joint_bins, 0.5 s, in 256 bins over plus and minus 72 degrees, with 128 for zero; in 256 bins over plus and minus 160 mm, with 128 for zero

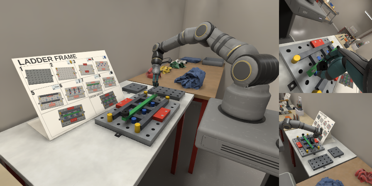R joints 43 60 25 58 6 91 -131, 480 -173 111, 0 0 -100, -26 97 0, 28, tips 14 18 104, 20 58 106, 5 59 105. Torso joints 590. Base. Camera 141 613 388, 46 -81 -37, -86 -51 3

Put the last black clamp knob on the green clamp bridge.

128 131 128 128 127 125 127 41 128 128 128 128 128 128 128 128 128 128 128 128 128
